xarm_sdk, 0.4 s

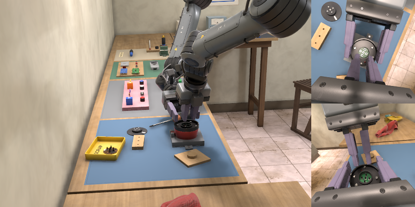R 346 29 93, -20 94 -27, 98 21 0, 64. L 341 47 98, 9 -38 -92, -97 -22 0, 19. Base. Camera 506 1176 544, -5 -94 -33, -100 7 -4
right.set_servo_cartesian([345.9, 28.5, 92.6, 179.2, -74.5, 102.8])
right.set_gripper_position(574)
left.set_servo_cartesian([341.2, 46.8, 98.1, -179.8, -23.2, -77.1])
left.set_gripper_position(172)
base.move(0.0, 0.0, 0.0)

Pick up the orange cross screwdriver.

right.set_servo_cartesian([335.3, -41.3, 99.9, 190.0, -65.3, 64.1])
right.set_gripper_position(503)
left.set_servo_cartesian([331.8, 72.1, 111.1, -179.6, -40.1, -66.5])
base.move(0.0, -0.1, 0.0)
